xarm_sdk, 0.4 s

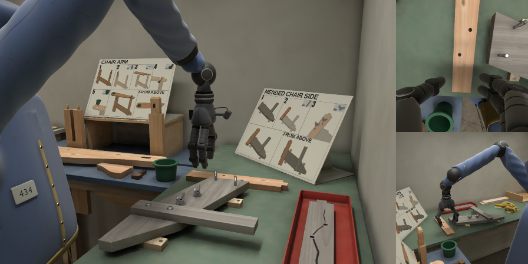R 550 285 876, 1 0 -100, -22 -97 0, 72, tips 0 -48 176, 15 46 178, -15 46 178. Base. Camera 676 -729 1175, -14 97 -21, 99 14 -1
arm.set_servo_cartesian([549.8, 285.0, 875.8, 179.9, -0.5, -12.9])
arm.set_gripper_position(402)
arm.move_thumb(0.0, -48.3, 176.4)
arm.move_index(15.2, 46.2, 177.8)
arm.move_middle(-15.2, 46.4, 177.9)
base.move(0.0, 0.0, 0.0)

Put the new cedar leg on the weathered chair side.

arm.set_servo_cartesian([547.8, 285.2, 830.8, 179.9, -0.6, -12.9])
arm.set_gripper_position(409)
arm.move_thumb(0.0, -48.9, 176.4)
arm.move_index(15.2, 46.9, 177.8)
arm.move_middle(-15.2, 47.0, 177.9)
base.move(0.0, -0.1, 0.0)
